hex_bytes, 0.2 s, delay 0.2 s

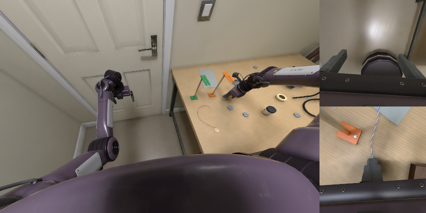R 463 591 475, -22 94 26, 77 0 64, 0. L -243 589 430, 0 100 0, 99 0 16, 110. Base. Camera 610, 0 84 55, 100 0 0

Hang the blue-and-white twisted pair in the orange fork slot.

8157FC7A5800800800FFF800800800800800800000800800800
